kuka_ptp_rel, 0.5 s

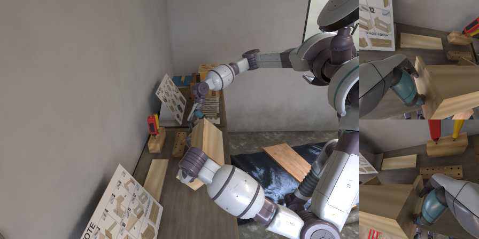R joints 78 60 -81 104 98 -57 64, 599 -168 984, -48 67 -57, 76 -2 -65, 38, tips 19 18 153, 21 98 154, 8 54 93. L joints 36 30 -13 105 65 -100 57, 601 161 984, -47 -66 -58, -77 -1 64, 38, tips 19 -18 153, 21 -99 154, 8 -54 93. Torso joints 544. Base. Camera 536 945 1704, 14 -86 -49, -99 -11 -9

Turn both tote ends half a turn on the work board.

R: PTP_REL {A1 1.69, A2 -5.55, A3 -0.46, A4 -10.15, A5 11.23, A6 -13.44, A7 0.12}
R: GRIP(42.4)
L: PTP_REL {A1 8.73, A2 4.06, A3 -10.63, A4 -10.19, A5 12.62, A6 -3.53, A7 8.59}
L: GRIP(39.1)
L: SET_thumb({thumb_x 2.0, thumb_y 0.6, thumb_z 0.5})
L: SET_index({index_x 0.5, index_y 1.0, index_z 0.1})
